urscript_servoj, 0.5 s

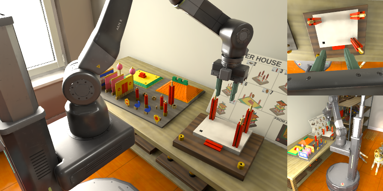R joints 33 37 87 -1 56 -36, 439 -321 226, 0 -1 -100, 6 -100 0, 42. Torso joints 416. Base. Camera -261 -605 651, 61 61 -52, 70 -72 -2
servoj([0.5676, 0.6446, 1.5112, -0.0090, 0.9858, -0.6274])
rq_move(157)
set_torso([0.416])
set_base([0.000, 0.000, 0.0000])

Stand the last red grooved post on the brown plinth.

servoj([0.3106, 0.5738, 1.6384, -0.0063, 0.9314, -0.3179])
